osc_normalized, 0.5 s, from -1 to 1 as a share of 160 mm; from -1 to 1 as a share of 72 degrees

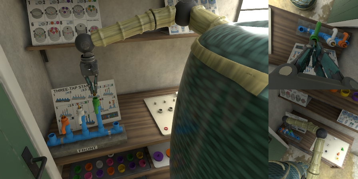R 575 351 358, 0 0 -100, 2 100 0, 6. Base. Camera -141 310 722, 85 -21 -48, -26 -97 -4

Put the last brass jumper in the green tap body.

[-0.009, 0.003, -0.085, -0.002, -0.007, 0.000, 1.00, 0.000, 0.000, 0.000]
